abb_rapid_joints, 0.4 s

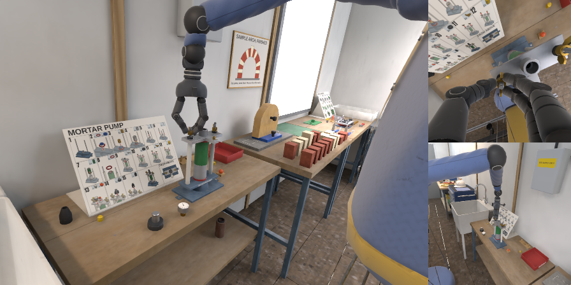R joints 111 34 -126 105 -62 13 -80, 753 -204 280, -3 2 -100, -53 -85 0, 9, tips 0 -17 176, 15 14 178, -15 15 179. Torso joints 810. Base. Camera 149 402 528, 59 -74 -33, -76 -65 9
MoveAbsJ [110.9,33.8,-126.2,104.8,-62.1,12.6,-79.6], vmax, fine, tool0;
g_MoveTo 8.5;
Set_thumb [0.0,-16.6,176.4];
Set_index [15.2,14.2,177.7];
Set_middle [-15.2,14.7,178.5];
Set_torso [809.7];
Set_base [0.0,0.0,0.0];

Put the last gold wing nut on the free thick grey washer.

MoveAbsJ [110.6,33.8,-126.2,104.6,-62.0,12.5,-79.8], vmax, fine, tool0;
g_MoveTo 0.0;
Set_thumb [0.0,-4.5,171.3];
Set_index [15.2,6.2,174.7];
Set_middle [-15.2,3.7,174.5];
